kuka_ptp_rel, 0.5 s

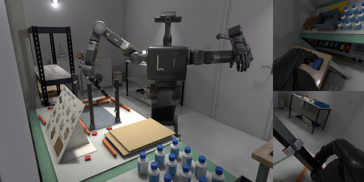R joints -4 130 -70 116 -65 72 15, -58 -570 198, -37 -20 -91, -85 47 24, 15, tips 16 30 124, 23 61 125, 7 60 125, -10 41 57, -21 39 54. L joints 92 95 -51 131 95 -92 37, 297 370 407, 0 0 -100, -100 0 0, 96, tips 15 12 123, 21 -106 124, 4 -106 125, -13 -107 122, -28 -104 102. Torso joints 387. Base. Camera 1389 -108 598, -95 -8 -30, -8 100 0

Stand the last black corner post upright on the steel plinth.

R: PTP_REL {A1 -15.41, A2 -5.86, A3 21.94, A4 -4.84, A5 6.88, A6 15.49, A7 31.94}
R: GRIP(0.2)
L: PTP_REL {A1 0.05, A2 0.14, A3 0.04, A4 0.09, A5 0.11, A6 0.02, A7 -0.02}
